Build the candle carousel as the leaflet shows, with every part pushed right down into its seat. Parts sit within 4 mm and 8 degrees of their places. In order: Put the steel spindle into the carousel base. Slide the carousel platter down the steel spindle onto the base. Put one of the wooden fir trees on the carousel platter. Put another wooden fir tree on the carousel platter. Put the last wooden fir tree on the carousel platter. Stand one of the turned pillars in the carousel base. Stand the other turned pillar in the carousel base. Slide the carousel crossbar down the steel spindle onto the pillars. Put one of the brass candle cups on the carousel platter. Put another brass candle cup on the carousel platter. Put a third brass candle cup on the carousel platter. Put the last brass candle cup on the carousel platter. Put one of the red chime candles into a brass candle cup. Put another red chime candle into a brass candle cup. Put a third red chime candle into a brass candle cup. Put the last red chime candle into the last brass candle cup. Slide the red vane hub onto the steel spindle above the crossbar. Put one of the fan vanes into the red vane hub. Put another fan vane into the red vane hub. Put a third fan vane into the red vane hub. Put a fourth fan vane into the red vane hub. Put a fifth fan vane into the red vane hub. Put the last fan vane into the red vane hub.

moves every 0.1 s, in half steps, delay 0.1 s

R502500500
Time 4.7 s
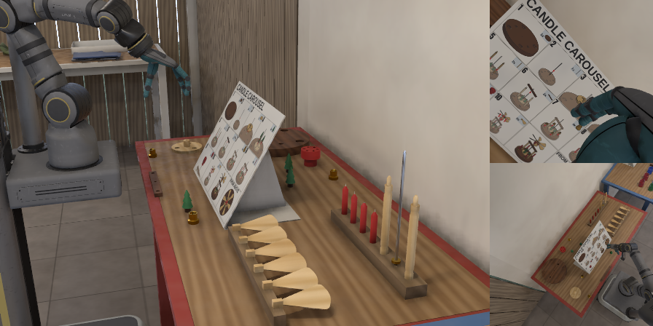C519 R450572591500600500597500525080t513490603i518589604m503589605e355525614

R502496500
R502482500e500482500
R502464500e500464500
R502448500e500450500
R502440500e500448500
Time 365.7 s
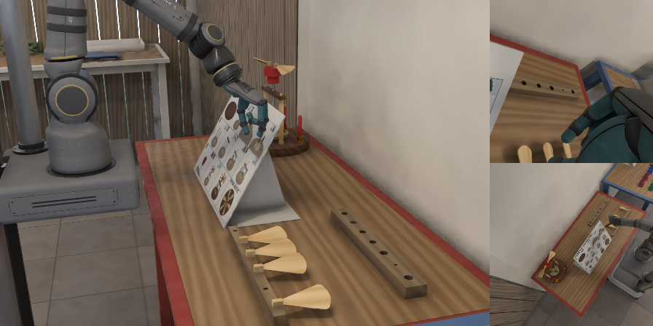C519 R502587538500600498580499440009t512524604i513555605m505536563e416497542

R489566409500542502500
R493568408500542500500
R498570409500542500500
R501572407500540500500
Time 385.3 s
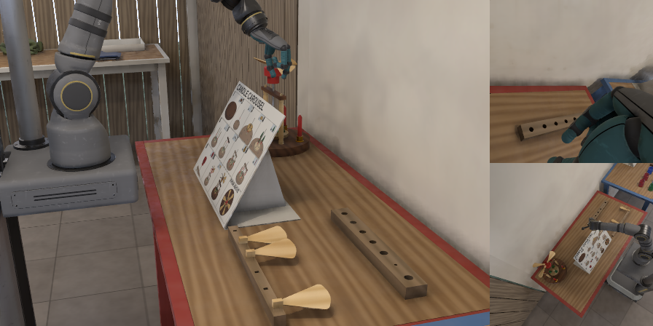C519 R519562587507600506575499434009t513524604i513555605m505536562e428502561

R496500486
R492504471500502500500
R485510444500506500500
R479518418498510502500
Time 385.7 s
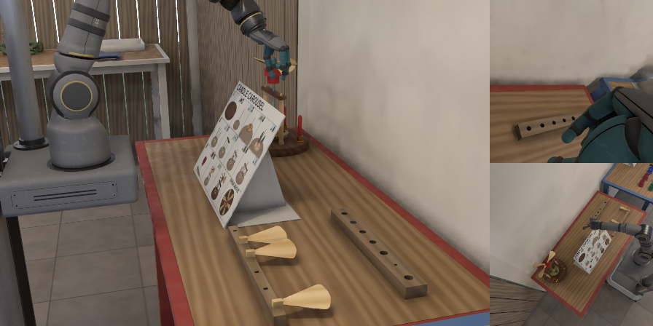C519 R518562582507600506574499433009t513524604i513555605m505536562e426500559

R477526398498514502500
R477532386498516502500
R481540382498518502500
R483546381498518502500
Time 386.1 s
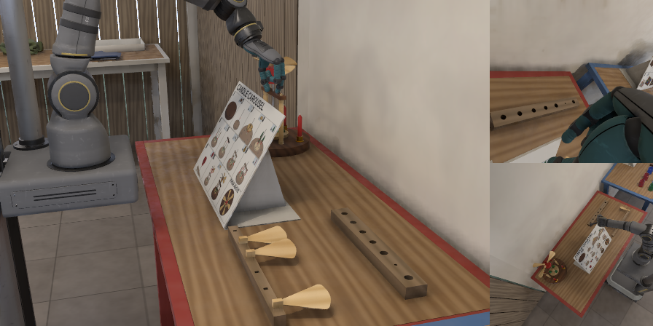C519 R514568562506600504568499426009t513524604i513555605m505536562e420499555

R487550383499518504500
R489552384499520504500
R491554384498520502500
R491556386498522502500
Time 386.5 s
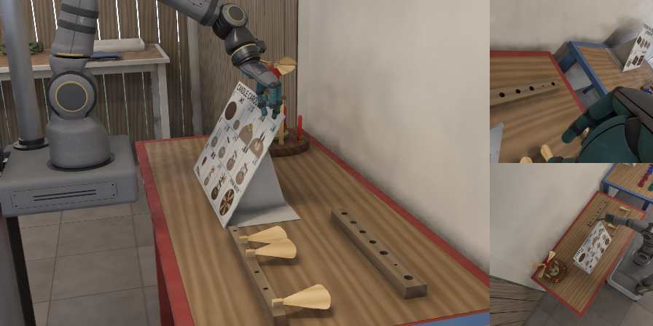C519 R512578541505600503558500419009t513524604i513555605m505536562e421499552

R493558386498522502500
R496560388498522502500
R498562389498520502500
R498562389498520502500
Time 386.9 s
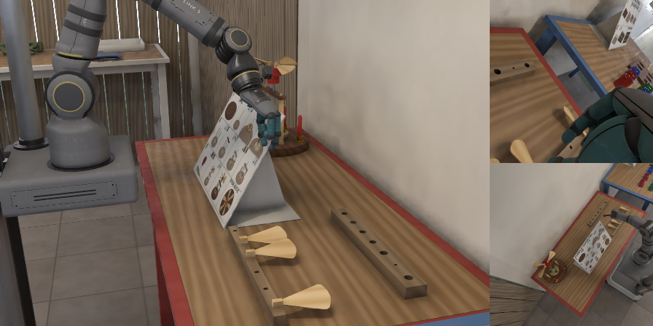C519 R511589520503600502547500412009t513524604i513555605m505536562e429501550

R498564389498520502500
R498564389498520502500
R500566391498518502500
R502566391500516502500
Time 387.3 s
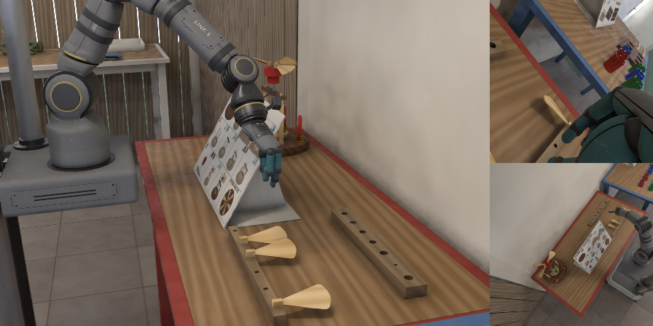C519 R510601500501600501535500406009t513524604i513555605m505536562e440507547

R502568391500514500500
R502568393498514500500
R503570395498512500500
R505568397498508500500
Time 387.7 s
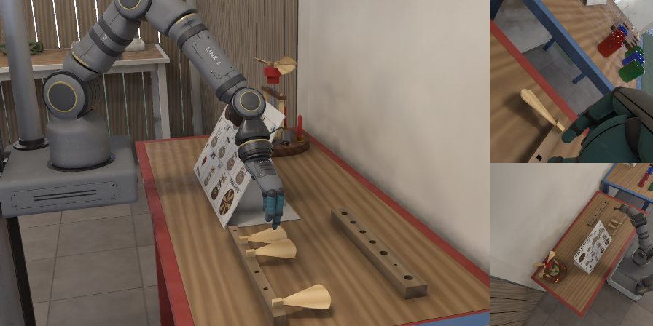C519 R511613480500600500527500404009t513524604i513555605m505536562e451517539

R506566402500504500500
R505562413
R504548437
R503532459
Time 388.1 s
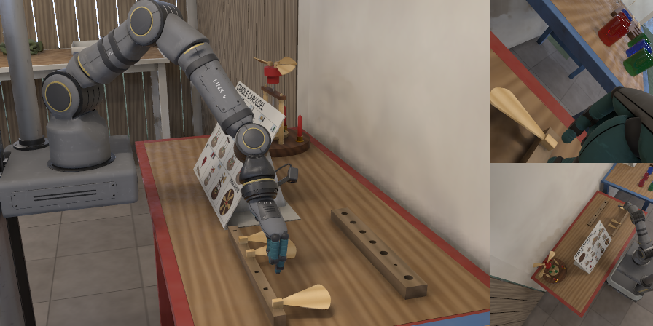C519 R511625464499600501524501403009t513524604i513555605m505536562e457528528

R506516481
R503506494
hold
hold
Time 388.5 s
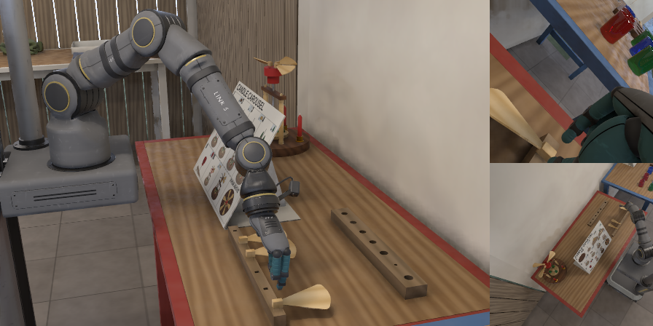C519 R512627461500600500525500403009t513524604i513555605m505536562e458530526

hold
hold
hold
R500498502
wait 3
R501508496
R503516490t500502500i500498500
R502532486t500503500
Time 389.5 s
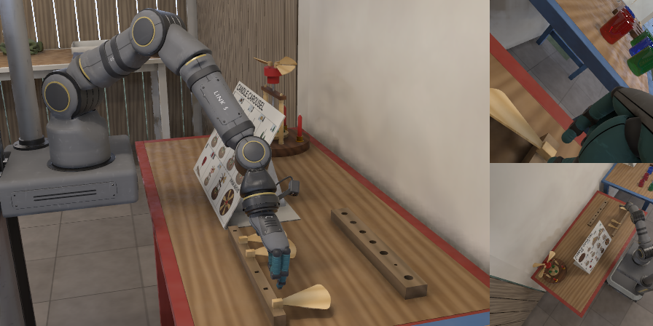C519 R512628461500600500525500403009t513524604i513555605m505536562e458531526

R504540485t501507498i501494498m500500498
R503542490t500501500i500499500m499500500e510532487
R501532494t500503499i500497499m500500499e507524491
R500518498t500505499i500495499m500500497e504512498
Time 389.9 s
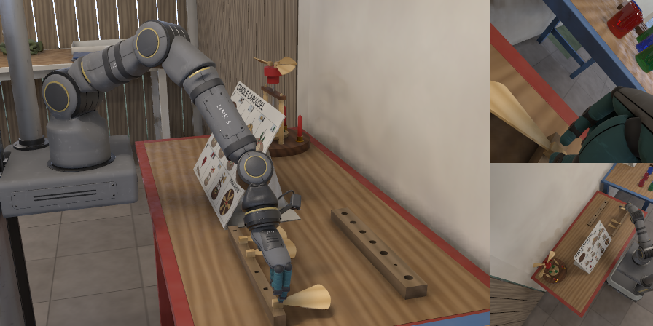C519 R512635459500600501525501403003t513528604i513551604m505536562e460537524

Rt500499500i500501500m500500501e502506502
Rt500502500i500499500m500500501
R500500502t501505499i501496499m500500498
Rm500500497
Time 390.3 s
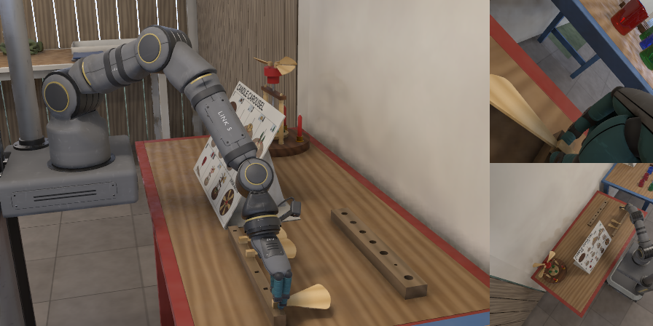C519 R512636459500600500525500403002t513529604i513550604m505536562e460538524

Rt500506499i500494499
Ri500495499m500500497
Ri501494498
Rt500507498i501493498m500500497
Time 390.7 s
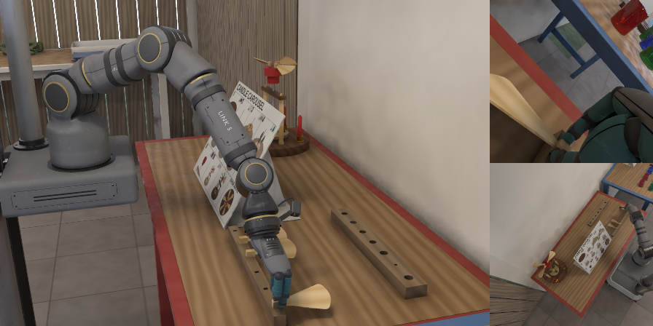C519 R512636459500600500525500403000t513530604i513549605m505537557e460538524

Rt501507498m500500497
hold
R500498500
R500488500m500501498
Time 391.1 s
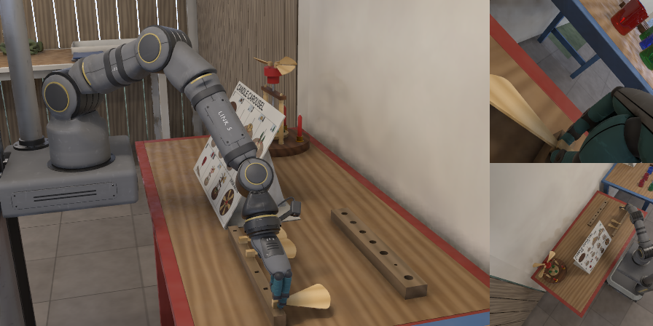C519 R512636459500600500525500403000t513531604i513549605m505537554e460537524

R500476502
R501460506
R502450514500496500500
R500442534500488500500
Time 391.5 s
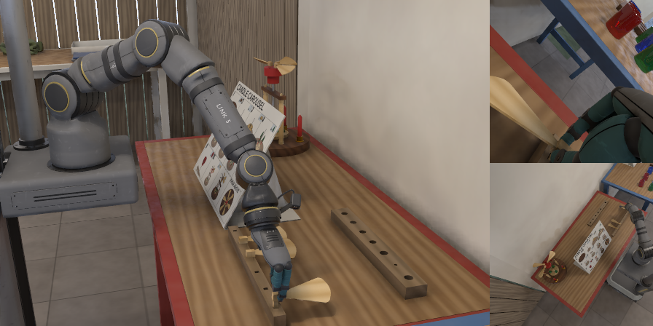C519 R513630460500600500525500403000t513531604i513549605m505538553e459533525

R501436556500478500500
R500428579500470500500
R501424589500464500500
R502424595500460500500
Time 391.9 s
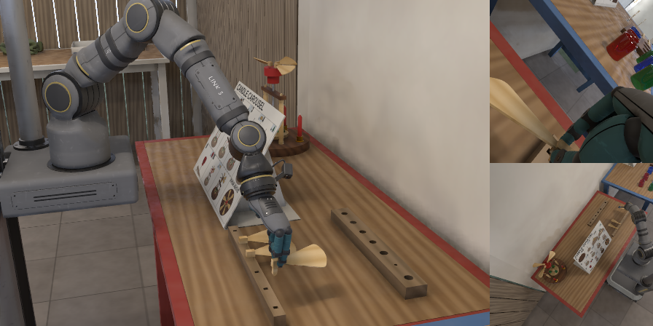C519 R512618472501600500541500409000t513531604i513549605m505538553e452520532

R502426593500458502500
R502428591500458502500
R501430587500456502500
R503434584502456500500
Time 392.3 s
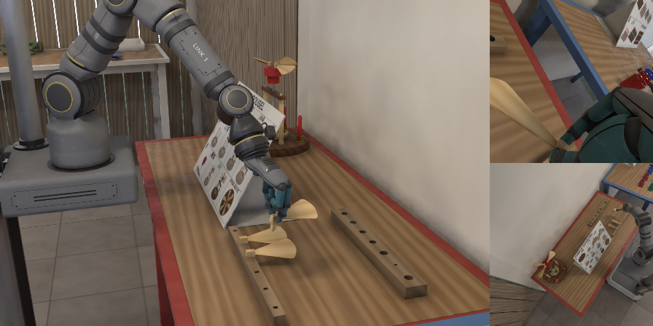C519 R513606487500600499561499421000t513531604i513549605m505538553e444511537

R503436582502456500500
R502436580502456500500
R502436580500456502500
R502436580500456502500
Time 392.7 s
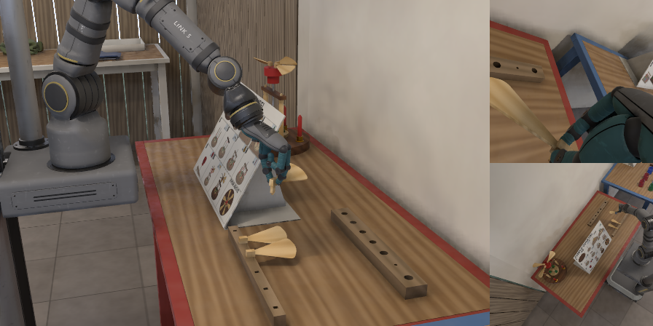C519 R513594502501600500580499441000t513531604i513549605m505538553e431503539

R502438580502456502500
R502438578502456500500
R504440574502456500500
R503442572502454500500
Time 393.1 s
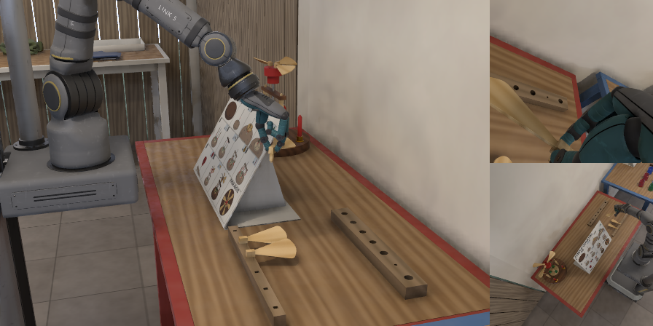C519 R512581518500600499595499468000t513531604i513549605m505538553e419499542

R503444570502454500500
R503446570502454500500
R505446570502456500500
R505446568502458500500
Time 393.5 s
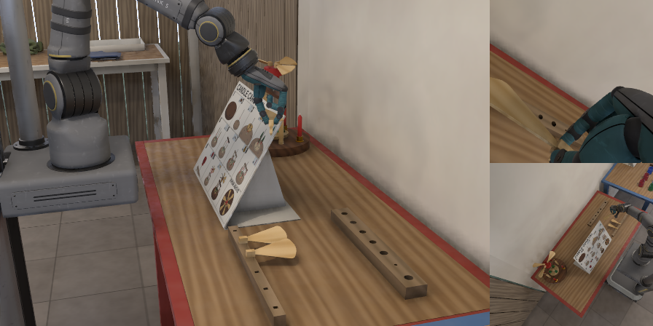C519 R512571531500600500600500496000t513531604i513549605m505538553e415498547

R504450562500462500500
R502462548500470500500
R502474532500480502500
R502486516502490502500
